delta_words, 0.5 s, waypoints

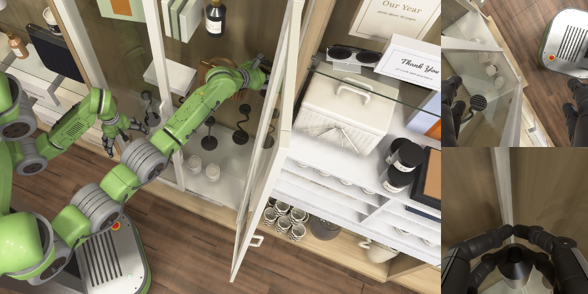R 198 1094 799, 68 50 54, 62 0 -78, 0, tips 18 -8 144, 18 5 143, -18 16 146, -18 -16 146. L -301 1322 654, 15 99 -3, -81 10 -57, 126, tips 18 74 147, 18 -74 147, -18 -74 147, -18 74 147. Camera 2237, 3 90 43, 100 -3 0

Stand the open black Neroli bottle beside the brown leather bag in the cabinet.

R left 1 up 1 near 2 tipaway 0t500505498i500493497m500484494r500516494 L right 1
